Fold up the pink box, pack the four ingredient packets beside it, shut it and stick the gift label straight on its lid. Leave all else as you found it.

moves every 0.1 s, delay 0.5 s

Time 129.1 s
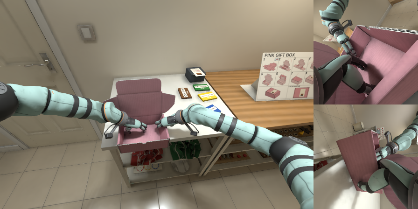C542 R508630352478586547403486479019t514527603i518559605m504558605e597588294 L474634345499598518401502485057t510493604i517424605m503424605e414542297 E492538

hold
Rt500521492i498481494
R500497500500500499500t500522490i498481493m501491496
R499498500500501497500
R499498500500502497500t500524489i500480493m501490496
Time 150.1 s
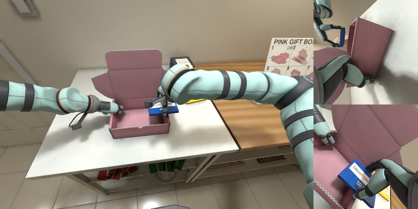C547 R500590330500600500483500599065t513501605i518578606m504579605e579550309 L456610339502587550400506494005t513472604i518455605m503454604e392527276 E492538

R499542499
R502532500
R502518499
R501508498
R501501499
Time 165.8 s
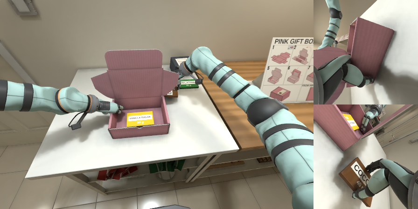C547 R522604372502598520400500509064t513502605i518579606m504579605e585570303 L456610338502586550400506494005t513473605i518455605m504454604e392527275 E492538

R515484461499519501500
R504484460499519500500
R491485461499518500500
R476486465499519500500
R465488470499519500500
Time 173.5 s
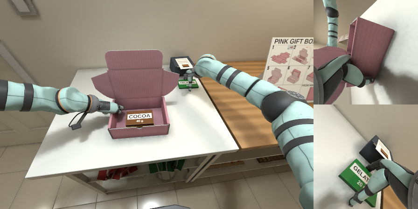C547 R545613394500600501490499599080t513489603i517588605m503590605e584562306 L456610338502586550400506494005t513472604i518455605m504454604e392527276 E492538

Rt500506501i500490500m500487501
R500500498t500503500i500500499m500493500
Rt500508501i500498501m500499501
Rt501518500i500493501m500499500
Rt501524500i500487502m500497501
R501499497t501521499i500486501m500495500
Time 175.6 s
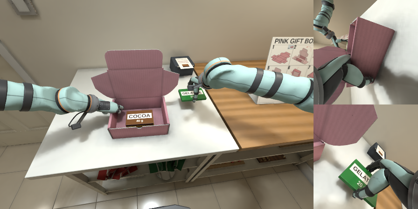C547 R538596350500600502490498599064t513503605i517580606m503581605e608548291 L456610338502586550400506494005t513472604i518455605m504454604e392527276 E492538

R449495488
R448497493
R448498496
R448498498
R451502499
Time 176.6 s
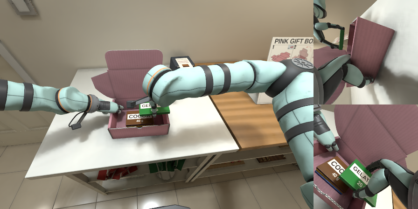C547 R492589328500600500489500599064t513503605i517580606m503581605e566543311 L457610338502586550400506494005t513472604i518455605m504454604e392527276 E492538

R501503499
hold
R501500500
Rt501515499i500488500m501495500 Lt501492498i499507497
Rt500505500i500496500m500499500 Lt500497499i500502499m500501500
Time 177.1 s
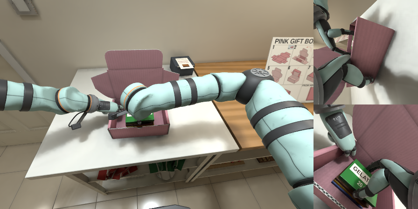C548 R483603329500600500489500599064t513503605i517580606m503581605e560552312 L456610338502586550400506494005t513472604i518455605m504454604e392527276 E492538

Rt500499500i500501500m500501500 Lt500501500i500499500m500499500
Ri500502500m500502500 Lt500501500i500498500m500498500
Rt500499500i500502500m500502500 Lt500502500i500498500m500497500
Rt500499500i500502500m500503500 Lt500502500i500498500m500497500
Rt500498500i500503500m500503500 Lt500506500i500493500m500493500
Rm500502500 Li500491500m500492500
Rt500499501i500499501 Lt500503500i500491500m500493501
Rt500497500i500498500
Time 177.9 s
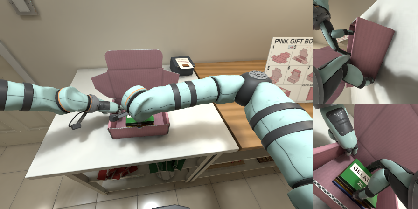C547 R483604329500600500489500599069t512500605i518582605m503582605e560553312 L457610338502586550400506494009t513474604i518453605m504452604e392527276 E492538

R501496499t501498500i500498500m500497500 Lm500498501
R501484499t501503500m500498500
R501471499t501508501i500499500m500497500
R504469498501498501500t500509501i500499500
R507473498502495501500t500508501m500498501
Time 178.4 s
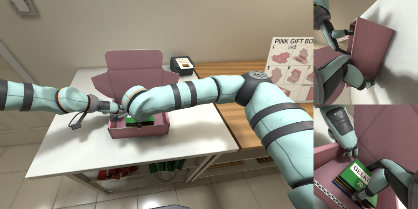C547 R483604329500600500489499599074t512498605i518584606m503585605e560553312 L457610338502586550400506494024t513479604i518443605m504443605e392527276 E492538

R513479499503492502500t500499499i500505498m500495500
R518485500504489504500t500498499i501501498m500495500e532509495
R522490500505486505500i501500498 L501497498
R524493499506485505500t500501499m500495500 L501493496
R524494499506485505500t500502500i500495499m500495500 L500482493500499500500
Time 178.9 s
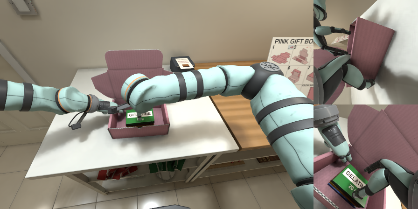C547 R485591329499600502486498599061t513505606i517576608m503582605e564545312 L457610338502586550400506494024t513479604i518442605m504443605e392527276 E492538

R524494499506484505500t500503500i500497499m500495500 L500468491500499499500t500498500i500501500m500501500
R524494500506484505500t500504500m500495500 L503458492t500495499m500502499
R523494501506484506500i500496500m500495500 L507456493500501498500t501487497i500507499m500504499
R522495502506484506500t500503500i500495500m500495500 L514471491499503495500t500497500i500503500m500503500
R522495504506484505500t500504500i500495500m500495500 L520489489498504492500t500499500i500501500m500501500
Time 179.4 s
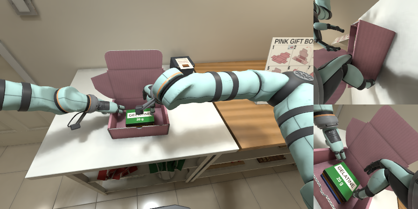C548 R496586329488599510462486591057t513504605i518575606m503574605e585551306 L456606337502586550400506493024t513479604i518442605m504443605e392523274 E492538

R520496507506484505500t500504500i500495500m500495500 L522499488498504491500t500491498i499506499m500504499
R518496509506484505500t500506500i500495500m500495500 L522501486498504491500t499500501i500503501m500504500
R518496511506483506500t500504500i500495500m500495500 L522501485498505491500t500500501
R517496512506483506500t500506500i500495500m500495500 L522504486498505492500t500502502i500502501m500503501
R517496515506484505500i500495500m500495500 L519515488498504493500t500498501i500505500m500504501
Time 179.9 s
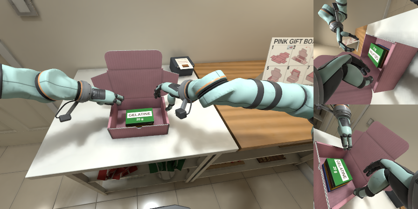C547 R507584331475595516438471573046t513509605i518568605m503567605e606554293 L462591333510587549401513496014t513473603i518446605m504446605e390516269 E492538

R516496518507485505500t500506500i500495500m500495500 L515525490499503494500i500506499m500504500
R515497519507485506500i500495500m500495500 L508524494500501496500t500495500i500506500m500505500
R514497518507484506500t500505500i500495500m500495500e496531502 L502517498t500495500i500505500m500506500
R514496517507483506500t500505500i500495500m500496500 L500510499t501497500
R514497517507483505500t500505500i500495500m500495500 Lt503492497i500508497m500504498
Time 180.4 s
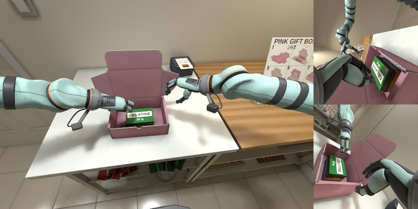C547 R517582338460590516423458547032t513516605i518561605m503560605e616549283 L474594326526586544404528503007t513470604i517451606m504451605e388527272 E492538

R511498520507484505500t500505500i500495500m500495500 L501508500499501500500t505480490i499517492m500508495
R508499522506484506500t500505500i500495500m500495500e474527519 Lt507470482i498524487m501512492
R503499522506484505500t499505500i500495500m500495500e467525523 L499508500t506471483
R495500520506484504500t499506500i500495500m500494500e461518526 Lt507474485m502511494
R480501513505487503500t500506500i500494500m500494500e460515523
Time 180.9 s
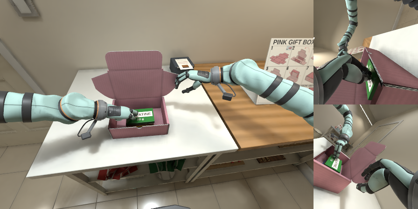C547 R525581349446583513418445516018t513523605i518554605m503553605e613564286 L477601325530584544405531504000t510463604i517456606m503456606e387536275 E492538

R468502506504492502500t500506500i500494500m500495500e464514517
R476501501502496501500t500506500e478508510
R490499500t500504499i499496499m500498499e492502504
Rt501514495i499490496m500495498e498500502 Lt505484491i498517491m502508496
Rt502519491i498486494m501494496 Lt503491495i499511495m502505498
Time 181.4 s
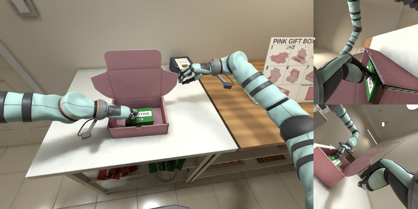C547 R524581359435576505424436486003t513530605i518547606m503545606e595576296 L477600325531584544405532505000t510457601i517460605m502458605e386536274 E492538

Rt502518492 Lt502499499i501506498m502502499
Rt502509497i498494498m500498499 Lt501505501i501501500m502500500
Rt501500500i497500500m499500500 Lt501504500
R500498500 Lt500503500
R500498500t500499500i499500500m500501500 Li501502500
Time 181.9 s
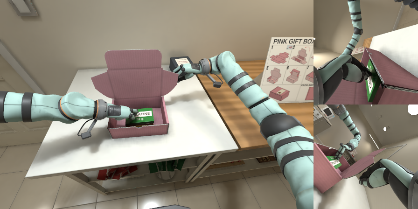C547 R518582359434575504425436483000t512537604i519541605m503540605e589578299 L477600325531584544405532505000t510457601i518459605m501458605e386536274 E492538

Rt501502499i500499499m501500500
Ri500498499m500499500
Rm500499500
Lt499501500i501501500
R500498490e503508495
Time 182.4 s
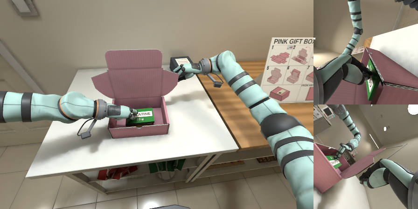C547 R518582359434575504425436483000t511536604i518542605m503541605e590578299 L477600325531584544405532505000t511461602i519458606m503458605e386536274 E492538

R502498472501500500500e514517483 Li501500500
R498497461504500500500e520519477 Lm499499501
R489496459507500501500i500499500
R477497465510499501500t500501499i500499500
R466498476512499501500
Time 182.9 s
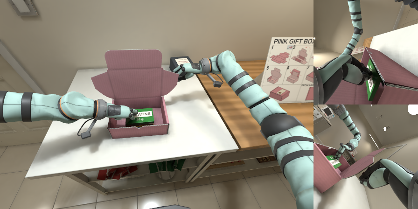C547 R518582357435576504425436483000t511537603i519542605m503541605e591579297 L477600325531584544405532505000t511461602i519458605m503458605e386536274 E492538

R460499490510499501500 Lt500501500
R459500505506499501500
R464500517503500501500
R474500522
R485500518
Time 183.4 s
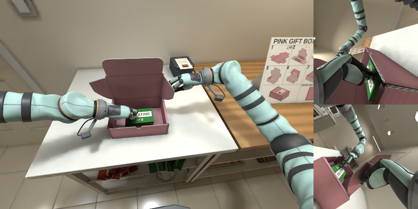C547 R509581340434573516426439473000t511535603i519541605m503539604e596588289 L477600325531584544405532505000t511462602i519459605m502458605e386536274 E492538

R494500509
hold
Lm501501499
Rm500501500
hold
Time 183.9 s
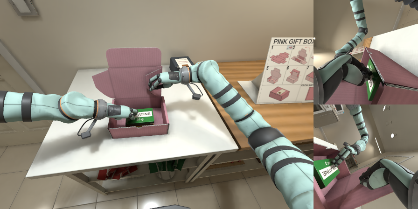C547 R494581347433572519427439469000t511535603i519541605m503540605e583589296 L477600325531584544405532505000t511462601i519458605m502458606e387536274 E492538

R503500490501500499500 L498498499
R510500472502501498500 L497478499499500501500
R508502460504502495500 L488463499499500499500
R498507457506504490500 L474464497497501496500
R488513464506505487500 L461474498495503493500
R483517477505506485500 L453482503494503491500
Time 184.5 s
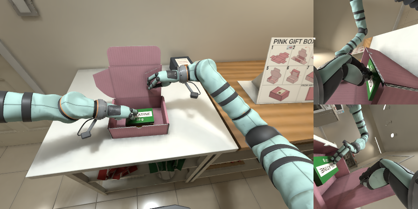C547 R495581346433572520426440469000t511536603i519541605m503541605e584589295 L477600324531585543405532504000t511462601i520458605m503458605e387535274 E492538

R484526487503506486500m500499500 L451488511493502490500
R489536492501505489500 L454491519493503491500
R494534495501503493500 L458493525494503491500
R499522497 L461493529494502491500
R501511498 L465495533493502491500i499500500
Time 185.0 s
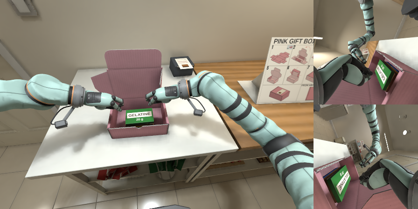C547 R493588329451581533414459471000t511536603i519541605m503542605e593588291 L461584325539584537409541505000t511462601i520459605m503458605e377533261 E492538

R501508499 L471498538493502491500
Rt501502499 L489501537495502492500
L516504528497501495500
R501508500 L525504516498500497500
Rt502513495i499491496m501495498 L515501506
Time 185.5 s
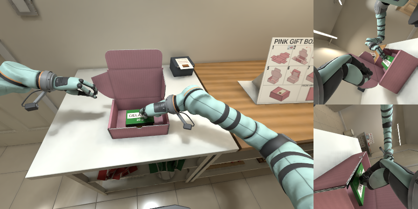C547 R490601326461584537408468475000t511536603i518542605m503541605e591591290 L439580338555580524418557503000t511462601i520459605m503458605e378540264 E492538

Rt504524488i498483491m501492495 Li500501500
Rt505529484i498479488m501490494
hold
Ri498480489
hold
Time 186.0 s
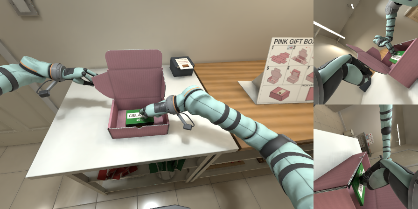C547 R490600326461584537409468475000t511536603i518542606m503541605e591591290 L442582350563576517423564501000t511463601i519459605m503458605e387547276 E492538

Rt504518490i500485493m501492496 L502499502
Rt503511494i500491496m500495497 L502499502
Rt502503498i501496499m500497499
Rt501497500i502501500m499499500
hold
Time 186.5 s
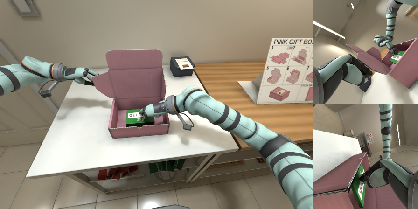C547 R490600326461584537409468475000t511541602i517540605m503541605e591592290 L442582351563575518423564501000t511462601i520459605m503458605e388547276 E492538

Rt500498500
hold
Rt500499500 L502499491
L504498473
L510497462503500501500
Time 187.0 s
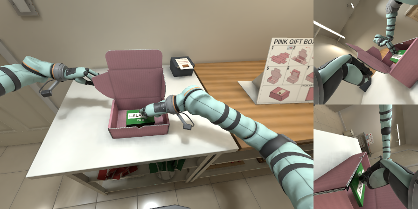C547 R490600326461584537408468475000t511538602i519540605m503542605e591591290 L442582351563575518423564501000t511462601i520459605m503458605e388547277 E492538

Rt500499500 L519496462507501501500
Ri501501501 L529497471510501501500
Rt500499500 L538498483512501501500e498498497
L541498498510501501500
Rt500499500 L540499514506501500500
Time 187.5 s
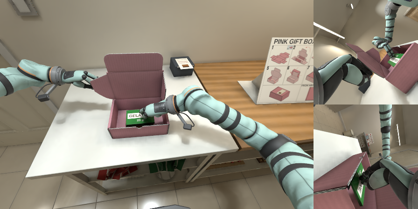C547 R490600326461584537408468475000t511538601i519541605m503541605e591591290 L445582341562576520423563502000t511463601i519459605m503458605e381545269 E492538

L532500524503500500500
L521500527
L511500521
L504499510
Li499501499
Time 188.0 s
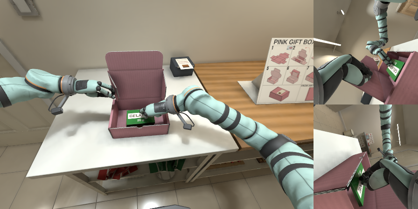C547 R490600327461584537408468475000t511537601i519540605m503541605e591591291 L463581337562572532422561514000t511463602i519459605m503459604e381545269 E492538

hold
hold
L495499484501500501500t500500499i500501500
L492499467502499502500
L501501460503498505500
